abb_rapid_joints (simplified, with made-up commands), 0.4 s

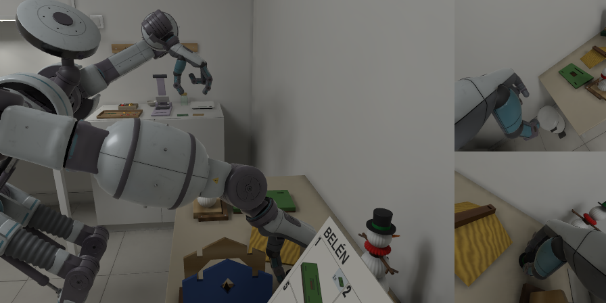R joints -5 108 21 91 87 -34 27, 765 -631 28, 0 0 -100, 99 -13 0, 25, tips 21 35 154, 33 79 155, 9 80 154. L joints 152 40 -82 128 84 -92 81, 587 23 323, 0 1 -100, -99 12 0, 41, tips 22 -16 147, 22 -101 148, 8 -54 93. Torso joints 274. Base. Camera 549 -1213 522, 12 94 -33, 99 -13 -1
T_ROB_R: MoveAbsJ [-4.6,108.2,21.0,91.4,87.0,-34.0,27.0], v10, fine, tool0;
T_ROB_R: g_MoveTo 24.5;
T_ROB_R: Set_thumb [21.0,35.0,153.5];
T_ROB_R: Set_index [33.5,79.4,155.0];
T_ROB_R: Set_middle [8.9,80.4,154.4];
T_ROB_L: MoveAbsJ [152.1,40.2,-82.0,127.5,83.9,-92.0,80.8], v10, fine, tool0;
T_ROB_L: g_MoveTo 41.4;
T_ROB_L: Set_thumb [21.8,-15.5,146.5];
T_ROB_L: Set_index [21.7,-100.6,148.4];
T_ROB_L: Set_middle [8.5,-54.0,92.8];
Set_torso [274.4];
Set_base [0.0,0.0,0.0];

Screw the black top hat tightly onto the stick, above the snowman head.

T_ROB_R: MoveAbsJ [-3.5,108.0,21.0,91.5,87.4,-35.1,26.5], v20, fine, tool0;
T_ROB_R: g_MoveTo 7.2;
T_ROB_R: Set_thumb [22.5,46.8,150.1];
T_ROB_R: Set_index [32.7,73.9,152.7];
T_ROB_R: Set_middle [8.9,75.3,152.3];
T_ROB_L: g_MoveTo 41.2;
T_ROB_L: Set_thumb [21.7,-15.2,146.6];
T_ROB_L: Set_index [21.7,-100.8,148.4];
T_ROB_L: Set_middle [8.5,-54.0,92.9];
Set_base [0.1,0.0,0.0];
